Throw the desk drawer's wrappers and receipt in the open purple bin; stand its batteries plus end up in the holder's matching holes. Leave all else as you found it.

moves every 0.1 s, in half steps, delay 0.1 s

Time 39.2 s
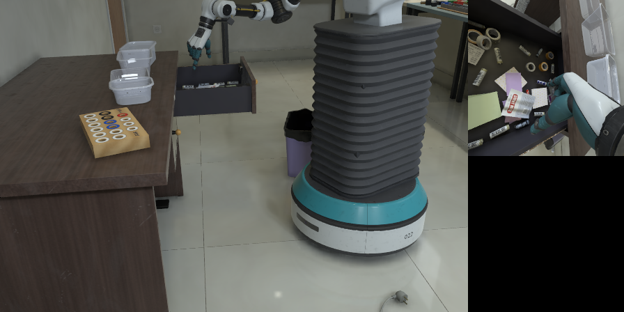C525 R464609712503596529428522434069t515489624i516603625m506544574r490540566l478539559e550566749

R499524508488598504500
R499524508489598506500
R500522510487598510500
R499522508486598514500
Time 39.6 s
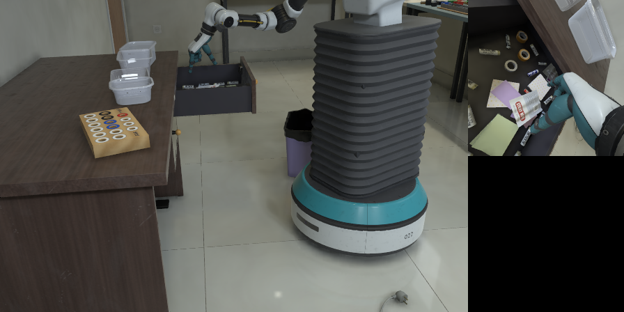C525 R464614713515598516403517483069t515489624i516603625m506544574r490540566l478539559e554575742

R499520508485596521500
R501518508484596525500
R501518508482592529500
R503518506483590533500
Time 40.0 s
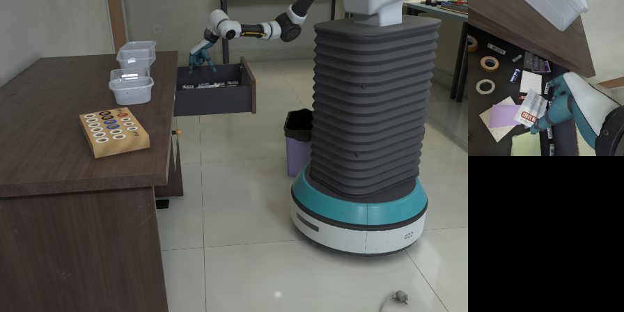C525 R463619714503600496414504551069t515489624i516603625m506544574r490540566l478539559e558582733

R503516504481590537500
R505514503480588542500
R507512503481580545500
R508512501483572545500
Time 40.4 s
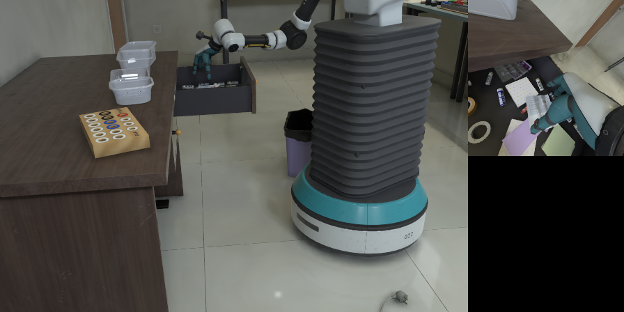C525 R462622715476597490451497587069t515489624i516603625m506544574r490540566l478539559e563588724

R508510499484560541500
R508506497487550536500
R508502497490534528500
R506500497493524519500
